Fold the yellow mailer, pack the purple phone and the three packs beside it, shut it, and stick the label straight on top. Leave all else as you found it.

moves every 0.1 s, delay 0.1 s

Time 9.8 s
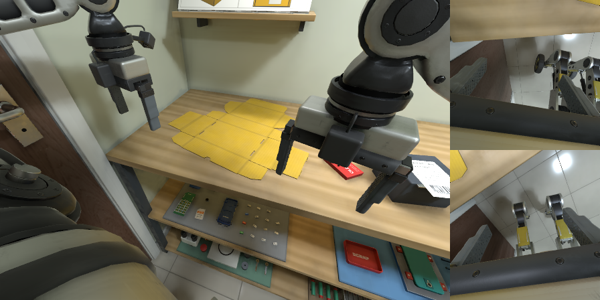C540 R536557296500600500580500440110e590532259 L451552340500600500580500440110e393510299 E536540

hold
E490498
E465494
E431489
E402484
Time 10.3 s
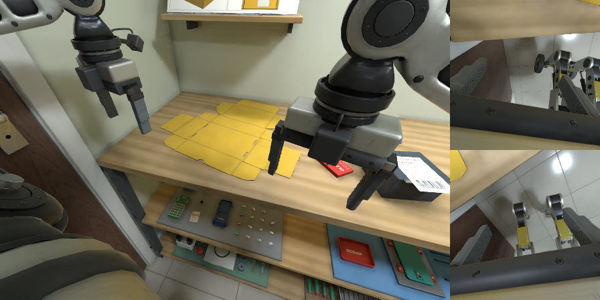C539 R531557298500600500585500447110e587532265 L443552336500600500585500447110e388510290 E532539

E388482
E395483
E421487
hold
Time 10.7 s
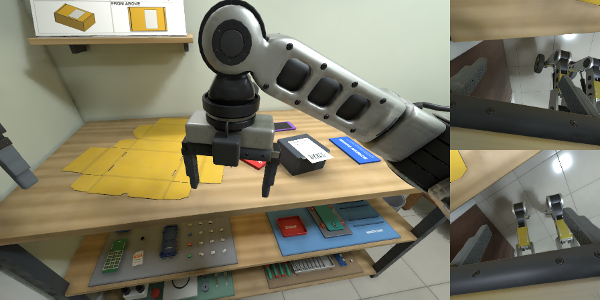C535 R502559304500600500599500484110e566534296 L406553305500600500599500484110e374512242 E509536

hold
hold
hold
hold
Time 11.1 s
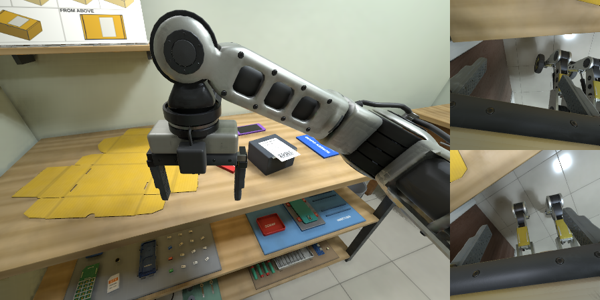C534 R490559304500600500600500499110e555534306 L396554289500600500600500499110e373512222 E500534

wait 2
B501500498
B503500491
B506500480
B509500468
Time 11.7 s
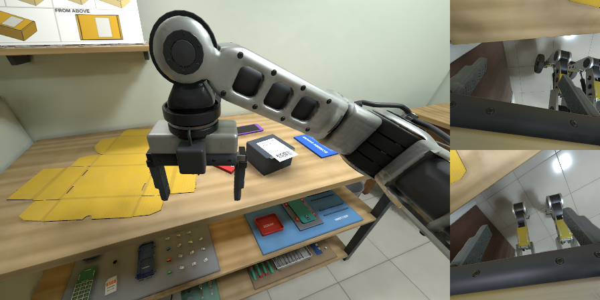C534 R490559304500600500600500499110e555534306 L396554289500600500600500499110e373512221 E500534

L501500501 B512499457
R501500500 B515499447
L501500501 B518499439
B520499432
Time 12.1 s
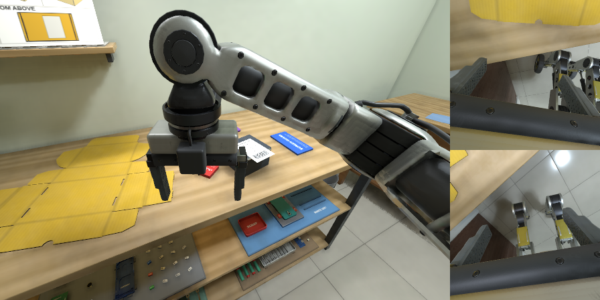C534 R490559304500600500600500499110e553534306 L396554289500600500600500499110e373512218 E500534

L500500501 B521499427
B522499424
B522498422
B522498421
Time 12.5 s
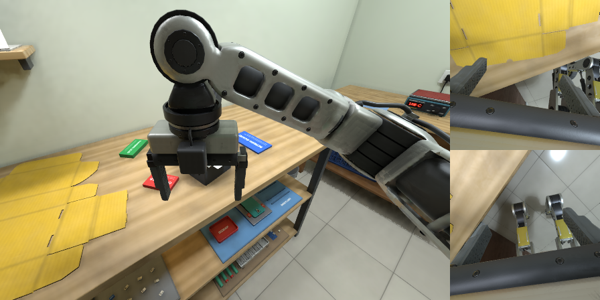C534 R490559304500600500600500499110e553534306 L396554289500600500600500499110e373513218 E500534

R501500500 B522498423
B521499426
B520499431
R500500500 B518499438
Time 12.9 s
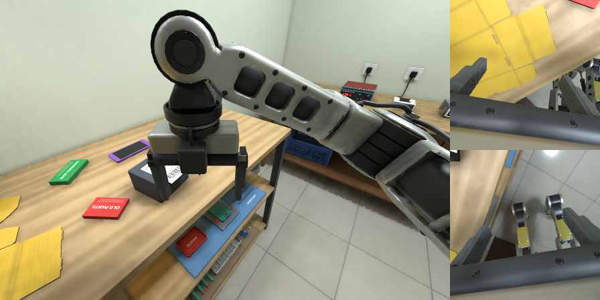C534 R490559304500600500600500499110e553534306 L396554289500600500600500499110e373513218 E500534

B516499446
B513499455
B510500466
L500500499 B506500477
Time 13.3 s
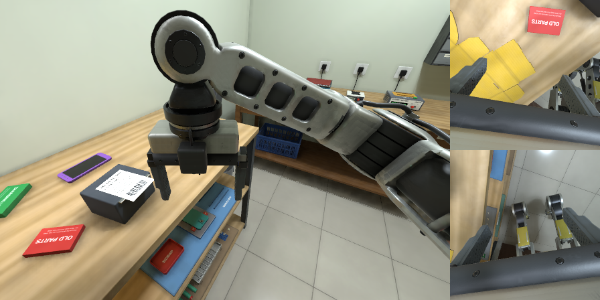C534 R490559304500600500600500499110e554534306 L396554289500600500600500499110e373513220 E500534

R499500499 L499500499 B503500488
R499500499 L499500498 B501500499
B500500508
L500500500 B500500516
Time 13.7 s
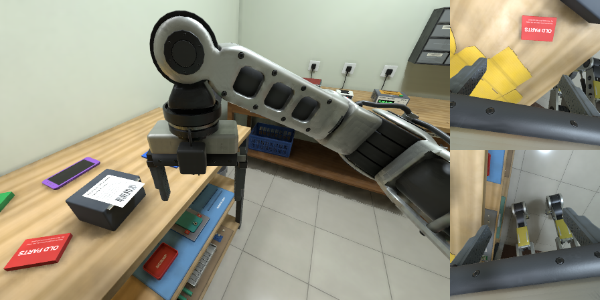C534 R490559304500600500600500499110e555534305 L395554289500600500600500500110e373512222 E500534

B500500524
R499500500 L500500500 B500500532
L499500499 B500500539
B500500546
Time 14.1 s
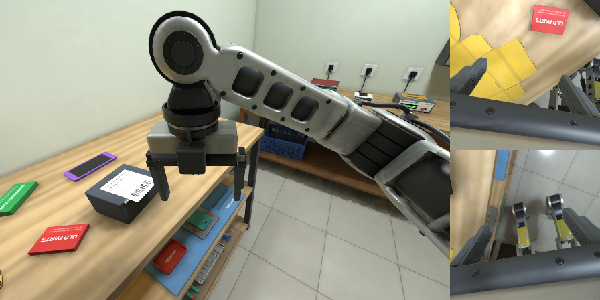C534 R490559304500600500600500499110e556534305 L396554289500600500600500499110e373512224 E500534

B500500553
B500500559
B500500565
B500500570
